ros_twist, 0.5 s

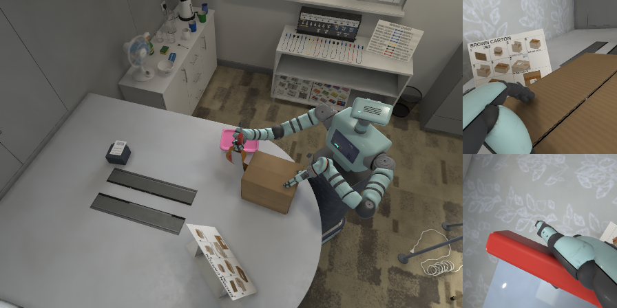R 611 -220 1470, -17 82 55, 98 18 3, 0, tips 55 80 66, 18 36 70, 4 38 63. L 444 -12 1288, 21 -54 -82, -96 -27 -6, 81, tips 15 23 96, 18 -100 98, 6 -103 97. Base. Camera 1153 555 2758, -29 -49 -82, -85 53 -2

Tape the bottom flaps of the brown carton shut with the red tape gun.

right_twist: {linear: {x: -0.016, y: 0.021, z: 0.067}, angular: {x: -0.06, y: -0.04, z: -0.01}}
right_gripper: {position: 0.000}
right_thumb: {thumb_x: 0.000, thumb_y: 0.000, thumb_z: 0.000}
right_index: {index_x: 0.001, index_y: -0.003, index_z: -0.005}
right_middle: {middle_x: 0.001, middle_y: -0.002, middle_z: -0.002}
left_twist: {linear: {x: 0.001, y: 0.000, z: 0.000}, angular: {x: 0.00, y: 0.00, z: 0.00}}
left_gripper: {position: 0.081}
left_thumb: {thumb_x: 0.004, thumb_y: -0.011, thumb_z: 0.007}
left_index: {index_x: 0.000, index_y: 0.007, index_z: 0.004}
left_middle: {middle_x: 0.001, middle_y: 0.000, middle_z: -0.003}
cmd_vel: {linear: {x: 0.000, y: 0.000}, angular: {z: 0.000}}
